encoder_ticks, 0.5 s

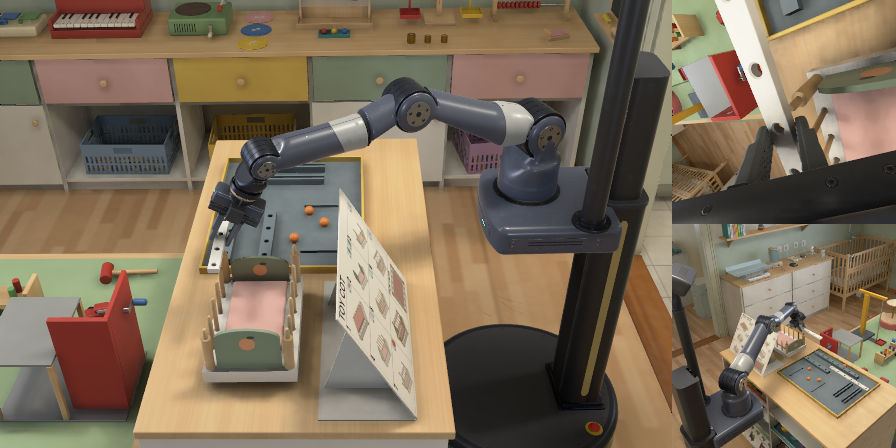R joints -23 73 20 -12 62 118, 786 259 181, 46 -1 -89, -89 4 -46, 26. Torso joints 589. Base. Camera 522 1645 1196, 1 -81 -58, -100 1 -2
1790,2883,2271,1909,2756,3394,26,589,0,0,2048

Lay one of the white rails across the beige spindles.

1789,2884,2269,1908,2757,3394,0,589,1,34,2048
